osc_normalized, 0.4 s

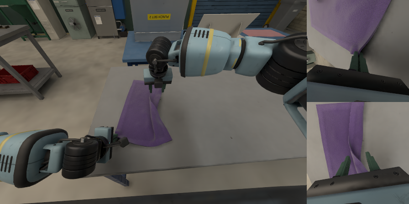R 599 -41 124, 25 0 -97, 1 -100 1, 46. L 416 154 21, 60 -7 -80, -79 8 -60, 3. Base. Head -3 48. Camera 203 -4 479, 67 -3 -74, -5 -100 0

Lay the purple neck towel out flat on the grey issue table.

[0.118, 0.114, -0.150, -0.007, 0.130, -0.001, 0.31, 0.000, 0.000, 0.000, 0.000, 0.000, 0.000, 0.94, 0.000, 0.000, 0.000, 0.000, 0.000]
